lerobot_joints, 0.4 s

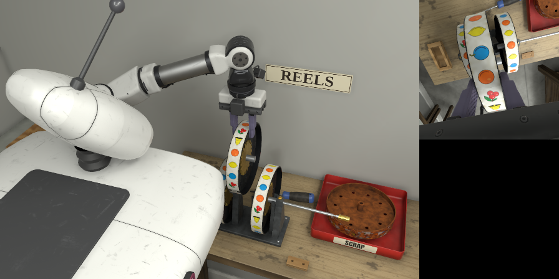R joints -46 119 62 106 53 104 -70, 605 -124 366, 0 -3 -100, -5 -100 3, 35. Torso joints 654. Base. Camera -238 -374 1009, 74 30 -60, 34 -94 -6
{"j1.pos": -46.1, "j2.pos": 118.7, "j3.pos": 61.5, "j4.pos": 106.1, "j5.pos": 52.5, "j6.pos": 103.9, "j7.pos": -70.0, "grip.pos": 32, "t1.pos": 654.2, "forward.pos": 0.0, "left.pos": 0.0, "turn_left.pos": 0.0}

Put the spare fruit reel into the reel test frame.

{"j1.pos": -43.4, "j2.pos": 114.0, "j3.pos": 64.0, "j4.pos": 110.2, "j5.pos": 58.0, "j6.pos": 103.3, "j7.pos": -73.7, "grip.pos": 23, "t1.pos": 654.4, "forward.pos": 0.0, "left.pos": -0.1, "turn_left.pos": 0.0}
